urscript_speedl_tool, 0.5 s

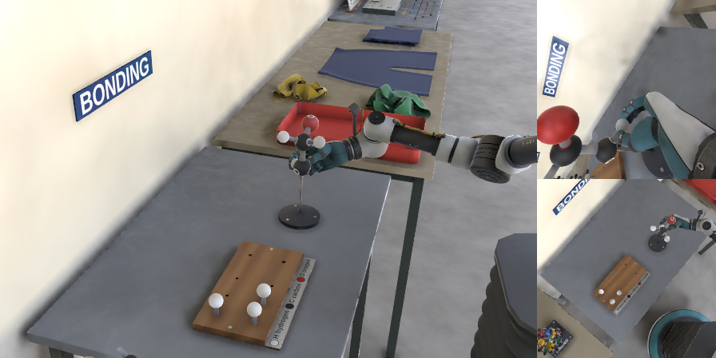R 96 690 1354, -63 1 -77, -72 37 59, 20, tips 16 32 124, 25 67 126, 6 67 126, -10 43 56, -22 42 51. Base. Camera 823, 1 48 88, 100 -2 0

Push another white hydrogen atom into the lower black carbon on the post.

speedl(in_tool([0.001, -0.001, 0.002, 0.00, 0.00, 0.00]), a=5)
rq_move(165)
set_thumb([-0.003, -0.052, 0.011])
set_index([0.003, 0.033, 0.003])
set_middle([0.000, 0.035, 0.006])
set_ring([0.000, 0.000, 0.003])
set_little([-0.001, -0.002, 0.003])
set_base([0.001, 0.000, -0.001])
